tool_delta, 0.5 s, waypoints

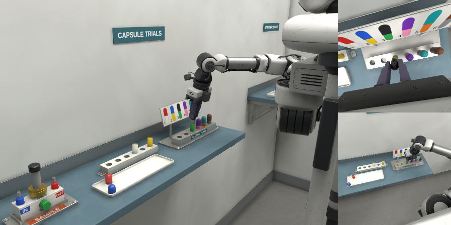R 100 375 1209, -19 97 15, 63 0 78, 20. Base. Camera 484, 0 29 96, 100 0 0

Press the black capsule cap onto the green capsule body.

R497501518500500500496
